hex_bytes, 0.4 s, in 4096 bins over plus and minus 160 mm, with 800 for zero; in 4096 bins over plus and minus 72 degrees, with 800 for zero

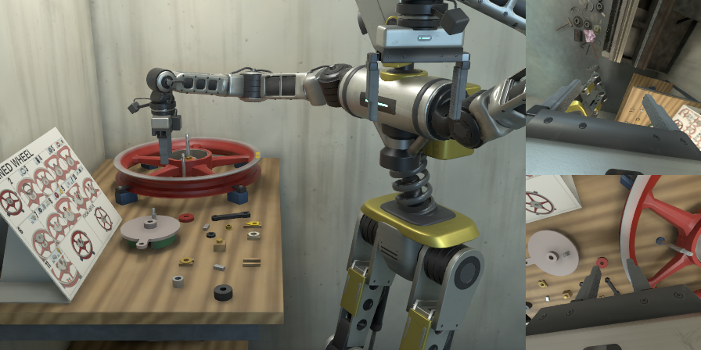R -269 452 1495, 0 100 0, 2 0 100, 46. L 218 183 820, 0 100 0, -100 0 -3, 110. Base. Camera 616, 0 32 95, 100 1 0

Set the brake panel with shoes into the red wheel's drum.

86735892180080080093E800800800800800800000800800800
